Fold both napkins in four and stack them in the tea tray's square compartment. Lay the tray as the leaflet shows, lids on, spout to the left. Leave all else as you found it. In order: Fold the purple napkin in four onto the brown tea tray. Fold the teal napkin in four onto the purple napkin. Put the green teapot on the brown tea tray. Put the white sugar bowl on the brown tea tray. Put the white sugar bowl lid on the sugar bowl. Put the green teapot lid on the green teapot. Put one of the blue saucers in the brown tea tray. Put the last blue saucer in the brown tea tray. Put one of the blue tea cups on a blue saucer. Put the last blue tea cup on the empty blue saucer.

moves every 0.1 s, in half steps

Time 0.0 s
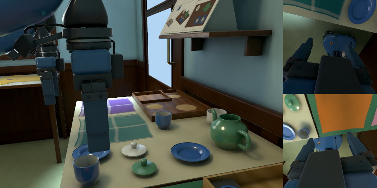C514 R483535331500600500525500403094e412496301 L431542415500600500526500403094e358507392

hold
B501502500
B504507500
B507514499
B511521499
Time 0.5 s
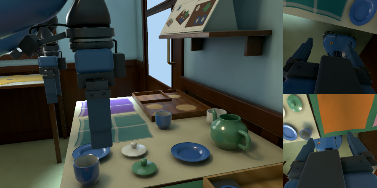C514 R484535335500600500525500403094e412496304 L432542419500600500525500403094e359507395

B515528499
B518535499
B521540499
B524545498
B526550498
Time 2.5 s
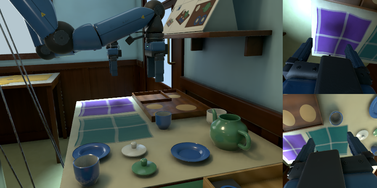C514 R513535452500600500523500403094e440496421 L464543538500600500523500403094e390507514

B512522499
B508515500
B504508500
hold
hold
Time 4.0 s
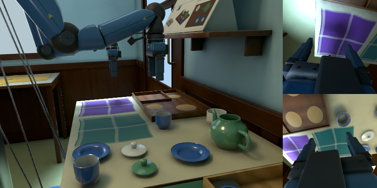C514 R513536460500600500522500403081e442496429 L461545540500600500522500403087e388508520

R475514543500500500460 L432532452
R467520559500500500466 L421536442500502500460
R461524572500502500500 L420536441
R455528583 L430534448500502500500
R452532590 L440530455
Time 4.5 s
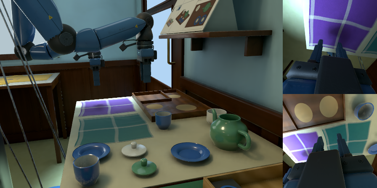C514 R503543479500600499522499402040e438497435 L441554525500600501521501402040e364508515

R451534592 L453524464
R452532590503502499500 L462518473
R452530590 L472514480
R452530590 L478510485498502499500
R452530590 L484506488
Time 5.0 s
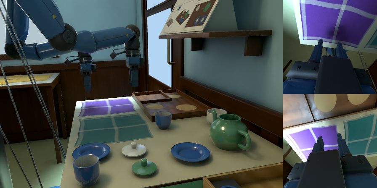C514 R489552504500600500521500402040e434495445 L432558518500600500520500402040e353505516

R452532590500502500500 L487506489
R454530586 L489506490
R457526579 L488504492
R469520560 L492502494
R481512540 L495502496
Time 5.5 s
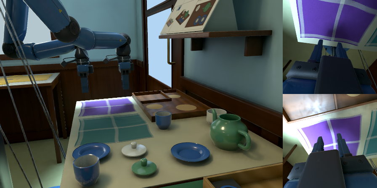C514 R478559524500600499520499402040e433488459 L430560516500600500520500402040e350505517

R491504518
R498500504502500501500
R500500500
hold
L500500500
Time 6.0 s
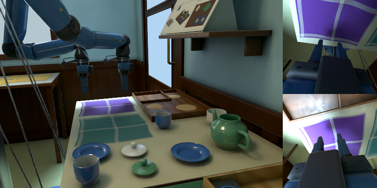C514 R477560526500600500520500402040e433486461 L429560516500600500520500402040e349505517

R500508500e498512499 L500510500e502510501
R500526500e498528499 L500526500e502528501
R498540499e500540500 L500540500e502540501
R500544500e500542500 L500544500e500542500
R500542500e500542500 L500540500e500542500
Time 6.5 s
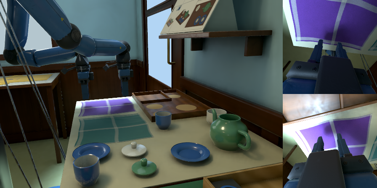C514 R477569526500600500520500402040e433494461 L429569516500600500520500402040e349512517

R500530500e500536500 L500528500e502536501
L500512500
hold
hold
hold
hold
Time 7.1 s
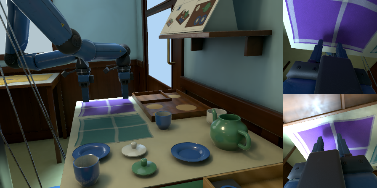C514 R477572526500600500520500402040e433498461 L429572516500600500520500402040e349516517

R503510499 L500510500
R503522499 L501522498
R501530498 L501530498501500503500
R501532498 L501532498
R501530498 L500528500500500500500
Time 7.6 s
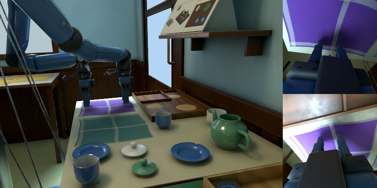C514 R478578525500600500520500402040e434497462 L430578516499600500520501402040e350517517

R501522498 L500522500
R500510500 L498512499
hold
R500504500
hold
hold
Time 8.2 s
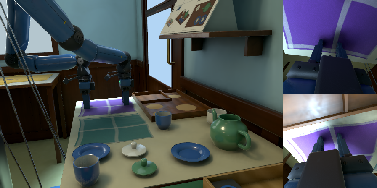C514 R478580525500600500520500402040e435495463 L430580516500600500520500402040e350517517

hold
R500506500
R500506500500502500500
R500506500500502500490 L500504500500502500490
R500506500500500500490 L500504500500502500490
R501506498500500500490 L498504499500500500490
hold
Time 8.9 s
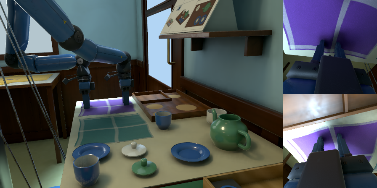C514 R478580525500600500519500402035e435495463 L430580516500600500519500402030e350517517

L499504502500500500490
R498508499500500500490 L499504502499500502490
R498506499500500500490 L499506502501500503490
R499506497500500500490 L499506502502500501490
R499508497500502500490 L497504501500500500490
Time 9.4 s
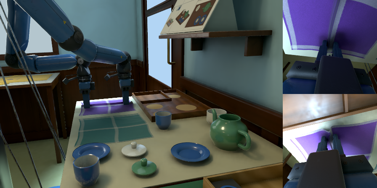C514 R478580525500600500519500402020e435496463 L430580516500600500519500402012e350517517

R499508497499500502490 L497504501500500500491
L500506500500500500495
L499506502500500500495
R499506497500502500495
R499506497500502500495
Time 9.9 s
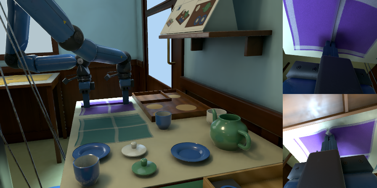C514 R478580526500600500518500402003e435495463 L430580516500600500519500402002e350517517

hold
hold
R500488500 L500488504499502502500
R501466503497502501500 L501466512500504500500
R504440511500504500495 L504438520501506498500
R505422518500506500500 L502420528501506498500
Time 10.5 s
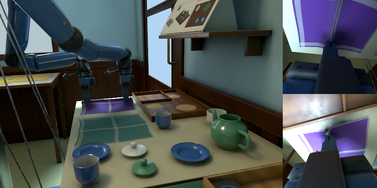C514 R478573527500600500517500401002e434497462 L430573518500600500516500401002e350517516

R506414525502508501500 L506414538503508495500
R508412535504508502500 L510414549505510489500
R511418545504508502500 L511418561508510484500
R513424551506508501500 L510424567511510481500
R509442542506508501500 L509440555511508483500
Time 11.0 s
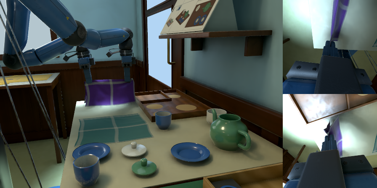C514 R481550537499600504509504401002e437490468 L432550532512599505508504400002e351517510

R507464526509506500500 L507462537511506487500
R506492501513504500500 L505492509515504492500
R505518476517502502500 L503518479518502495500
R504538451520500501500 L503536453521500499500
R505546434521500502500 L503546435521500502500
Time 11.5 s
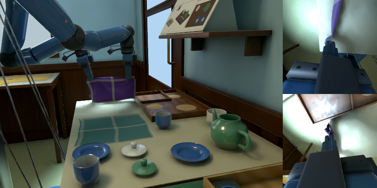C514 R482550535499599517506517402002e436497461 L434550532519596518505517402002e346515514

R504548422521500502500 L504546424520500501500
R504542418520500501500 L503542417517500502500
R503544415515500501500 L503544415515500505500
R504552418515500501500 L504552418515496510500
R505558425515500501500 L504558424513494515500
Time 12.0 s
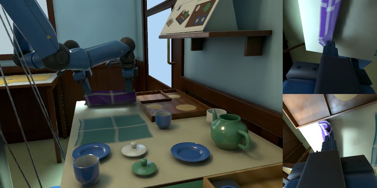C514 R484563513498594534506534406002e427512438 L435563510515592535505535407002e356518527

R504562433514502503500 L503562430510492520500
R503558439511502501500 L503558439509492522500
R502550445509500500500 L502548445506492519500
R502536454 L500534453503496512500
R502520463503500499500 L500520462502498505500
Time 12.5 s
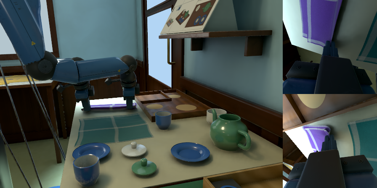C514 R485577496497590543505543410002e421517426 L436577494498590544505544410002e374520518

R500508478 L500510478
R500502491 L500502491
hold
hold
hold
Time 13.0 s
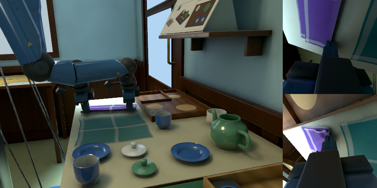C514 R485578493497590543505543410002e420517425 L436578491497590544505544410002e376520516

hold
R500500500500500500516 L500500500499500502516
hold
L500500500500500500500
hold
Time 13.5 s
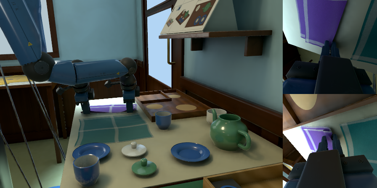C514 R485578493497590543505543410018e420517425 L436578491497590544505544410015e376520516

hold
hold
hold
R501490494500496500500 L499490493498504499500
R501474485498492499500 L501474485497510501500
R497462479495484496500 L505464480495518502500
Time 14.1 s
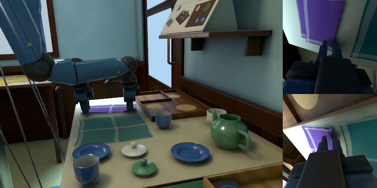C514 R485576492496590543508543410018e420517424 L436575489498590543501543410018e376520516

R493458474495474493500 L511458481492526503500
R485466480493468492500 L513466495489530504500
R481480493493466492500 L519480511488534506500
R479492503492466494500 L522492524488534506500
R477496507492466494500 L523498531489534504500
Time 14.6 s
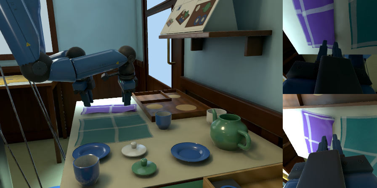C514 R481568488492593535537536414018e419517424 L440568490506594533473533410018e374520518

R476500508493466492500 L522500533489534504500
R477500507493466492500 L521500530489534504500
R475500506493466492500 L521500530489536504500
R477500507493466492527 L521498530489536504527
R478500505493466492500 L520500532489534504500
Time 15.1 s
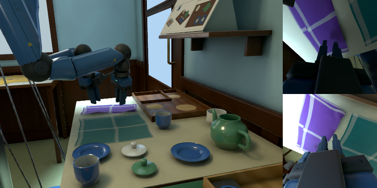C514 R474568490489596525565526429018e418517426 L446568498511597520443522421018e368520520

R479498506493468492500 L520500532490534502500
R477500507493468492500 L521500530490534502500
R477500507493466492500 L519498529489534504500
R478500505492466494500 L519498529489534504500
R479498506493466492500 L519498529489534504500
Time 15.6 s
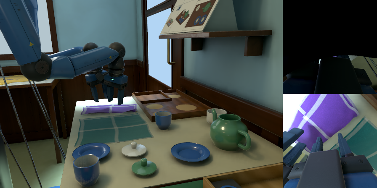C514 R468568491490598515586516452045e417517428 L452568507511599505420512441045e367520518

R481498506493466492500 L517500528489536504500
R479500506493466492500 L517500528491536505500
R479500506493466492500 L517498528491534505500
R479500506493466492500 L517498528489534504500
R481502506493468492500 L516502528489534504500
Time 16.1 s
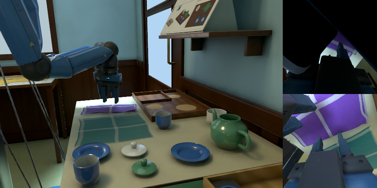C514 R463568493495600505598506482045e415517429 L456568515507599491405504470045e373520517

R484506506493468492500 L514506527489534504500
R488512503494470495500 L511512519491530505500
R493518501495476496500 L505518509494524504500
R498516499497486496500 L501514503497514501500
L500506500
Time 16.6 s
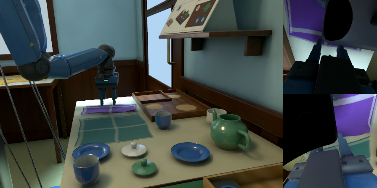C514 R460572494500600500600500506045e413517430 L459572519500599483400500494045e380520517

L500500500500500500500
hold
hold
R500510500 L500510496500502500500
R500528496500502500500 L503526490
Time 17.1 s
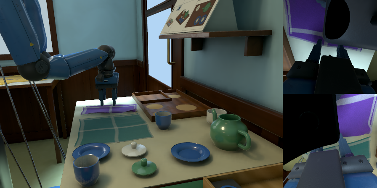C514 R460572494500600500600500506045e413517430 L459572519500599483400500495045e380520517

R501536494 L502536487500502500500
R502536496500502500500 L503534490500502500500
R501526498 L502522496
L500508500
hold
